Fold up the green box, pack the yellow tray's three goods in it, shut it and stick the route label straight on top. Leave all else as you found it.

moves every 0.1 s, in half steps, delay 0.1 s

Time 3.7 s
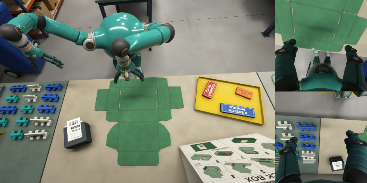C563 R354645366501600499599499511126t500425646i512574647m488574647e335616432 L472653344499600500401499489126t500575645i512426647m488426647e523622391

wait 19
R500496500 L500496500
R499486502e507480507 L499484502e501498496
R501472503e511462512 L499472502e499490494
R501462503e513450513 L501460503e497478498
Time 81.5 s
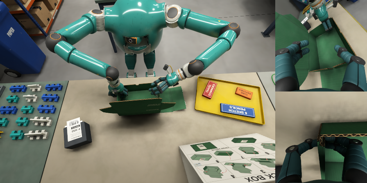C563 R450692336494600492600506506004t500493627i512515630m488515629e390608370 L504660333413547483515557581065t500543645i512461643m488461643e608631396

L479480488466518496500t500498500i500502499m500502499
L476484489466516496500t500506498i500495500m500495500
L470488487469516496500
L464488485469518496500
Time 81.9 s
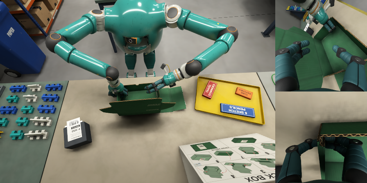C563 R450692336494600492600506506004t500493627i512515630m488515630e390608370 L499656330412545483526575561062t500540643i512461643m488461642e605633392

L452496482469518496500
L439502480469518496500e456514454
L424508480469518496500e447512450
L414512478467518495500
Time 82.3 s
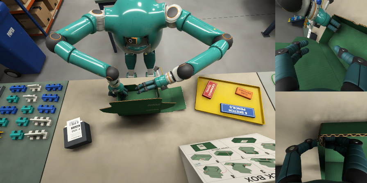C563 R450692336494600492600506506004t500493627i512515630m488515630e390608370 L487655326412544485536585538066t500542641i512459643m488459643e598637384

L409516477467516495500
L409516477469516496500
L412514477469518496500
L412514477469518496500e423512460
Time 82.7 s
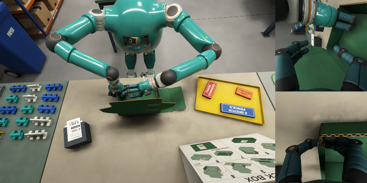C563 R450692336494600492600506506004t500493627i512515630m488515629e390608370 L467658322411544486542590512066t500542641i512459643m488459643e583641373

Ri500488494m500487493 L409514477469516496500
L415512479469514496500
L448508487479510498500
hold
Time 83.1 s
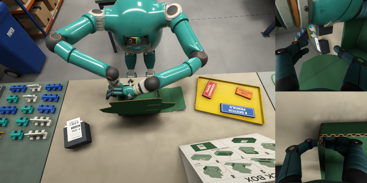C563 R450692336494600492600506506004t500493627i512515630m488515629e390608370 L449661317411543488545588486066t500542641i512459643m488459643e565644365

hold
L502500501
Rt500510493i500489495 L499502502
Rt500508495i500491496m500489495 L496514499500498500500
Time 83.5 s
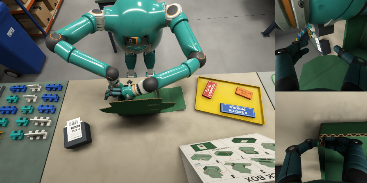C563 R450692336494600492600506506004t500493627i512515630m488515629e390608370 L448661317411543487545588485066t500542641i512459643m488459643e563645364

Rt500507495i500492496m500491495 L492526497
R500502500t500506496i500493497m500492496 L497528498
R500504500t500505496i500494497 L501522498
R500506500t500505497i500495498m500493497 L504522501
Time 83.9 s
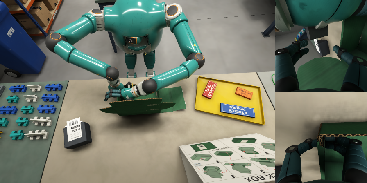C563 R451692336494600492600506506004t500493627i512515630m488514629e390608370 L448665316411543487545588485063t500539641i512459643m488459643e563647364

Rt500505497 L504526501t500505501
R498508499m500494497 L504532501t500508502
R498510499t500505498i500496499 L503536502503500499500t500512502
R500510500t500504498 L502540501t500516503e503512502
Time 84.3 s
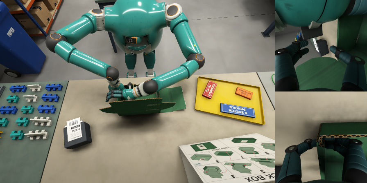C563 R451693336494600492600506506005t500492627i512514630m488514629e390608370 L449667316411542486544588484054t500530640i512459643m488459643e563649365

R500512500 L501542503t500521503e502514504
Rm500495498 L501540503t500525503
Lt500530503
Lt500534503
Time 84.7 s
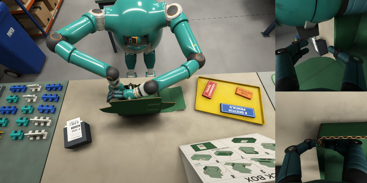C563 R451693336494600492600506506005t500492626i512514630m488514629e390608370 L449668316411542485544588483049t500526638i512459643m488459643e564649365

Lt500537502
Lt500540502
Lt500542501
Lt500544500
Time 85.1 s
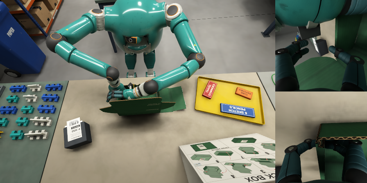C563 R451693336494600492600506506005t500492626i512514630m488514629e390609370 L449668316411542485544588483053t500529639i512459643m488459643e564649365

Lt500545498
L502548501t500546497
R498510499 L502552501t500546496
L504556501
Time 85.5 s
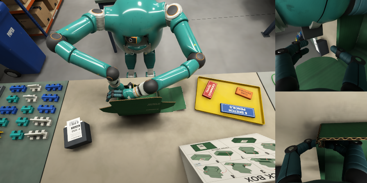C563 R451693336494600492600506506005t500492626i512514630m488514629e390609370 L449667316410542485544588483057t500533640i512459643m488459643e564648365

R498510499 L504558501
hold
hold
R499504494
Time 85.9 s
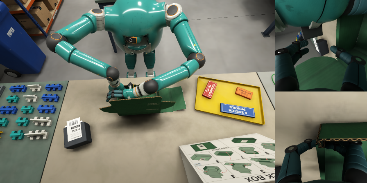C563 R451693336494600492600506506005t500492626i512514630m488514629e390609370 L449667316410542485544588483056t500533640i512459643m488459643e564649365

hold
R499504494500500500500
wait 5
Rt500503500i500496498m500495498 Lt500532500i500502497m500503497
Rt500501500i500498499m500498499 Lt500510497i500511488m500511488
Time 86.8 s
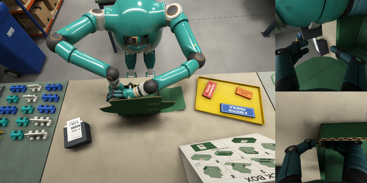C563 R451693336494600492600506506005t500492626i512514630m488514629e390609370 L449667316410542485544588483057t500533640i512459643m488459643e564649365

Rt500499500i500501500m500501500 Lt500505494
Rt500498500i500502500m500502500 Lt500507496i500503493m500503493
Rt500497500i500503500m500503500 Li500501497m500501497
Rt500496501i500504500m500504500 Lt500513503
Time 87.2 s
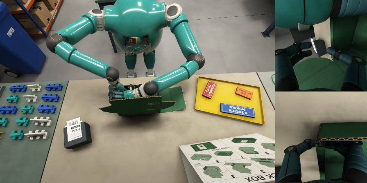C563 R451694336494600492600506506008t500491627i512516630m488515630e390609370 L449671316411543486545588484034t500521629i512469632m488469631e564650365

Rt500487502i500510500m500510500 Lt500511502
Rt500479504i500517504m500518506 Lt500507504i500503500m500503500
Rt500478510i500520513m500520515 Lt500510504i500501500m500501500
Rt500481512i500513509m500513510 Lt500512505
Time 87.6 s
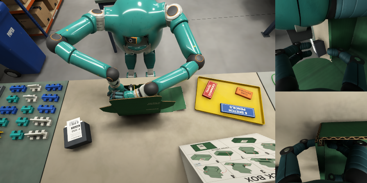C563 R450694335494600492600506506029t500479629i512525631m488525631e390609370 L449672316411543486545588484035t500523625i512470631m488470630e564651365

Ri500508506m500508506 Lt500515506m500499500
R500506500i500508504m500507502 Lt500516506
Ri500510504m500508502 Lt500517506
Ri500511504m500508502 Lt500518507
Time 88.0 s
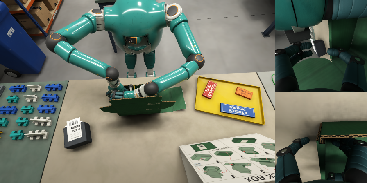C563 R450693335495600492600506506058t500460641i512534640m488537642e390608370 L449672316411542486544588484036t500524626i512470631m488470630e564651366

Rt500499500i500512503 Lt500519507
Ri500513503m500505501 Lt500520507
Rt500499500i500514503m500505501 Lt500521507
Ri500515502 Lt500522507
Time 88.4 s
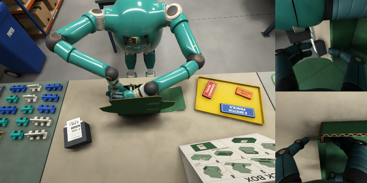C563 R450692335495600492600505506062t500459641i512536642m488541643e390608370 L449671316411542486544588484038t500526627i512470631m488470630e564651365

Ri500516502m500503500 L499526502t500522506
R503512502502500501500i500516502 L497504501t500522506
R505514503i500516502 L496476502504500498500
R507510504502500501500i500516502m500501500 L508460503504498493500t500519504
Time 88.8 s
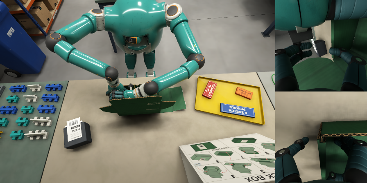C563 R450692335496600492600505506065t500458641i512538642m488544643e390608370 L449670316411543486545588484043t500531629i512470631m488470630e564650365

R507508504503500502500i500517502m500499500 L527458506505498489500t500511502
R507504504503500502500i500517501m500497499 L550468515508498481500t500492498e534440504
R507502504502500501500i500515501 L572490522512496472500t500485497
R508500503500500500500i500511500 L586502527512494467500t500486497
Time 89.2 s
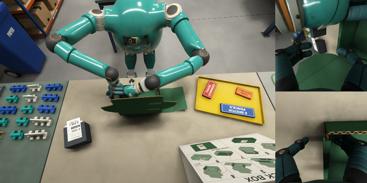C563 R451692336496600494600504506068t500458641i512545643m488543643e390609370 L455662318415551487553584489058t500546633i512470631m488470630e568640365

R506498502501500498500i500505500m500499500 L592508528512496467500t500492498
R504494501i500498500 L597508527510498471500
R504494501503500499500i500489499 L600508527510498475500e555466533
R506494502i500488499 L602508528507498478500e558468539
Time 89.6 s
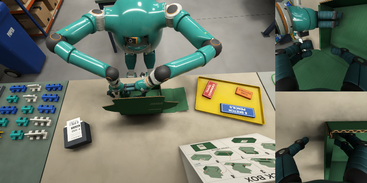C563 R452691336497600495600503506072t500458641i512554644m488541642e390608370 L475663324430571489571570497044t500532630i512470631m488470630e579630370

R504494501501500498500i500490499 L602508528505500482500e557480541
R504494501501500498500 L600508527506500485500e556484545
R503496502503500499500 L600512527507500483500e554480549
R506490499501500498500 L600504527504500483500
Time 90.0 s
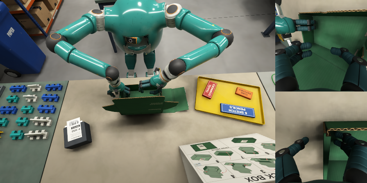C563 R453690337498600497600502506066t500458641i512542643m488541642e391608370 L497666330441580492580559501044t500532630i512470631m488470630e592625379

R503496502 L602510528505500482500
R504492501501500498500 L601506525505500482500
R504492501504500498500 L601508525507500483500
R504494501 L600510527506500485500
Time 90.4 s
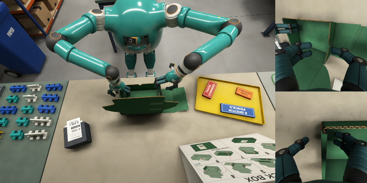C563 R454688337499600497600501506065t500459641i512541643m488541642e391607370 L520667336452587494587549503044t500532630i512470631m488470630e603620391

R504496501501500498500 L600512527504500483500
R504496501501500498500 L592526524505500482500
R503498502 L580548520505500482500
R504510501 L559574513504500483500e511504519
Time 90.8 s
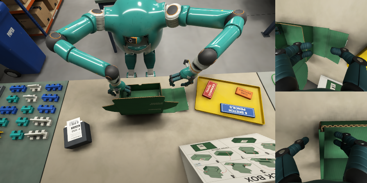C563 R455687337500600499600500506065t500459641i512541643m488541642e391607370 L541670342463593497593537505044t500532630i512470631m488470630e610618402

R503520499 L534590506502500487500e503512502
R500526500 L516572501501500491500
R500526500501500498500 L506540499
R502524501 L501514498
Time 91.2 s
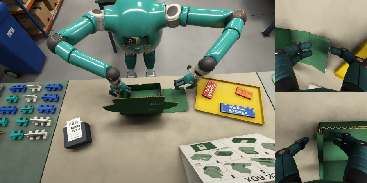C563 R456690337500600499600500506065t500459641i512541643m488541642e392609369 L550687344472596499596528505044t500532630i512470631m488470630e611620404

R500522500 L500506500498500499500
R500522500
R497526501
R496528499501500503500i500501501m500501501e505506496
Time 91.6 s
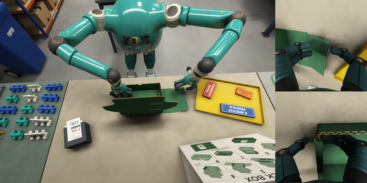C563 R457693337502600499600498506064t500459641i512540642m488540642e391611369 L551688344472596498596528505044t500532630i512470631m488470630e611621404

Ri500502502
Rt500499501m500502502
Ri500503502
L499500497
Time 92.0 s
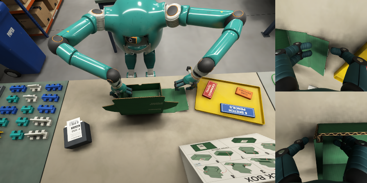C563 R457693337503600499600497506064t500458641i512540641m488540641e391611369 L551689344472596498596528505044t500532630i512470631m488470630e611621404

Ri500503502m500503502
Ri500504503
Rt500499501m500503503 L499500494
Rm500504503
L501500496
Ri500505503
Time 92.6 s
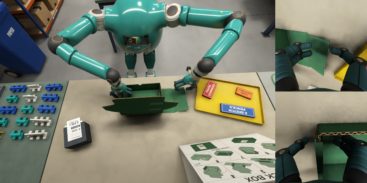C563 R457693337503600499600497506064t500458642i512540642m488540642e391611369 L551688344472596498596528505044t500532630i512470631m488470630e611621404

hold
Rt500498501m500505502 L502508494
Ri500506502 L509524487501504498500
L504532483502506501500
Rm500506502 L475520488501504506500
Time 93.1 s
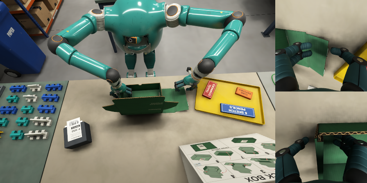C563 R457693337504600499600496506064t500459642i512540643m488540643e391611369 L551690343473596498596527504044t500532630i512470631m488470630e611622403

Rt500497500i500507502 L454498493499500509500
L457470495500500514500
Rm500506501 L469450496499500519500
R497528501m500507501 L472436495500500522500
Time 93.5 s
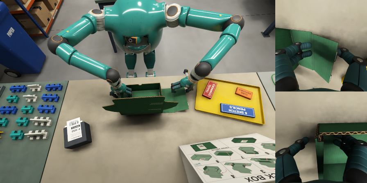C563 R457693337504600499600496506064t500458642i512540643m488540643e391611369 L544690342466594499594534503044t500532630i512470631m488470630e610624400

Ri500508501 L465430495499500523500
L453428495499500523500t500499499
Ri500508502 L443432495500500522500e493486493
L436440495500500524500t500498499
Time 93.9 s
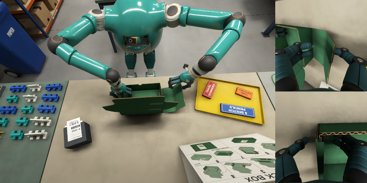C563 R456693337504600499600496506065t500458641i512540642m488540642e391611369 L536675341451587498587549502045t500532630i512470631m488470630e610621401

Rt500497500i500508502 L431450495500500524500
L428462495500500524500
Rm500507502 L424472495499500523500
L427484494500500522500
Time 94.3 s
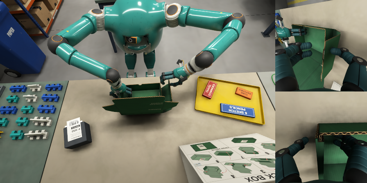C563 R456693337504600499600496506066t500457641i512540642m488540642e391611369 L521663341437578498578563502044t500531629i512470631m488470630e608621398

Rt500498501i500509502 L440492496500500517500
Rm500508502 L467498495
L491502496
hold
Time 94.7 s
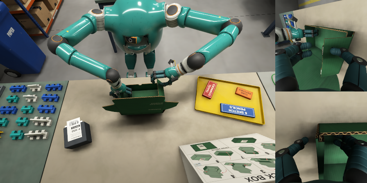C563 R456693337504600499600496506066t500458641i512541642m488541642e391611369 L509660341428570498570572502043t500531629i512470631m488470630e605624393

hold
Lt500500501
hold
Ri500509502 L502506497
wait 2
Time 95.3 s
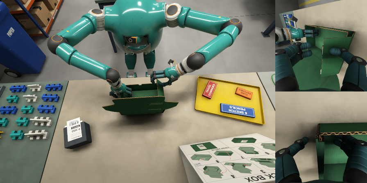C563 R456693337503600499600497506066t500458642i512541642m488541642e391611369 L509660341428570498570572502042t500530629i512470631m488470630e605624393

Lt500501501
hold
Ri500510502 L502502497t500498501i500503500m500502500
L528500497501500496500t500495500i500505500m500505500e510484517
L566498499501500491500i500505500
L587496501501500488500t500496500i500504500m500505500
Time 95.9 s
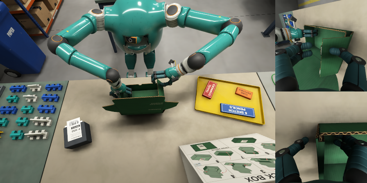C563 R456693337504600499600497506066t500458642i512541642m488541643e391611369 L511660341429571498571571502039t500528630i512473631m488472630e606623394

L588498502501500488500t500501500i500501500m500501500
L588496499501500488500t500500498i500502499m500501499
Rt500498500 L588498499502500487500t500498498i500503499m500502499
Rm500508501 L587508501502500487500t500496498m500503499
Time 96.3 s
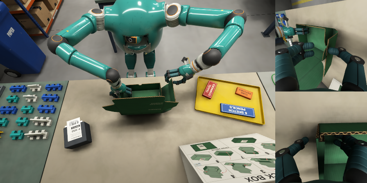C563 R456693337504600499600497506066t500458642i512541642m488541643e391611369 L530659341435576498576565502033t500526629i512476630m488475630e611619404

L582520500502502487500t500496499i500503499m500503499
L578530499500502486500t500500502i500499501m500500501
L576532498501500484500t500501502
L568544500502500487500
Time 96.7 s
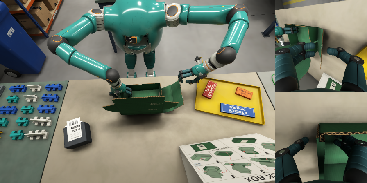C563 R456693337504600499600496506066t500458641i512541642m488541642e391611369 L548663342443582498582557502027t500523628i512479630m488478629e614617410

L552560499501500491500
L528574497500500493500
L507580497e498512492
L473556497
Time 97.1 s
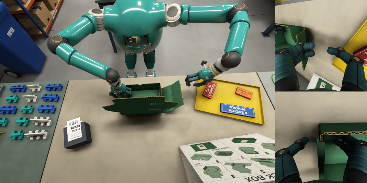C563 R456693337504600499600496506066t500458641i512541642m488541642e391611369 L560675342450587498586550502029t500524630i512477631m488477630e615618413

L446518495
L430496493
Rm500507502 L427494494
Ri500509503 L426492496
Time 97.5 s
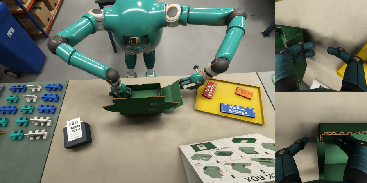C563 R456693337504600499600496506066t500458641i512541642m488541642e391611369 L550681342450587498587550502029t500524630i512477631m488477630e613621408

L426488496
L427484494
Rt500499501 L426484496e478500461
L427490494
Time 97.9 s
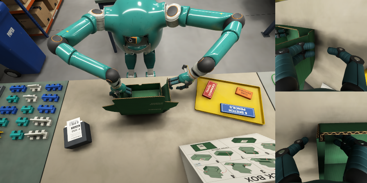C563 R456693337504600499600496506066t500457641i512541643m488541643e391611369 L534678342450587499587550502029t500524630i512477631m488477630e610623400

Ri500510502 L430498493
L438512495
Rm500507501 L447520496
Rt500499500 L463522497501500491500
